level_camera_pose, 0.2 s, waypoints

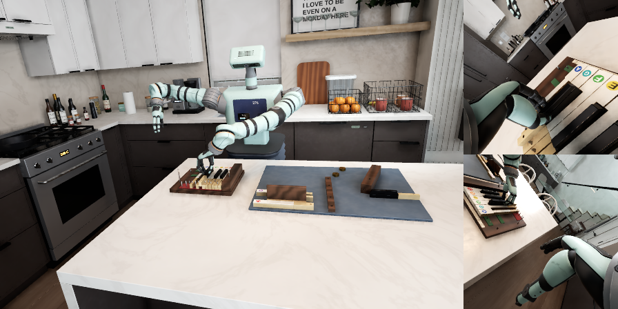R -385 329 1432, 0 100 0, -4 0 -100, 81, tips 13 -10 103, 20 89 104, 5 90 105. L -147 475 1179, -4 100 5, 97 5 -26, 6, tips 13 -30 104, 20 -48 105, 5 -48 105. Base. Camera 1450, -3 33 95, 100 8 0
R404582608500600500496500400081t500500500i500500500m500500500 L463619545496600505597505474006t500500500i500500500m500500500 B500500500

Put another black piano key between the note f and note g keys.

Rt500500499 L463620545496600503596505474000t501489496i499506498m500505498
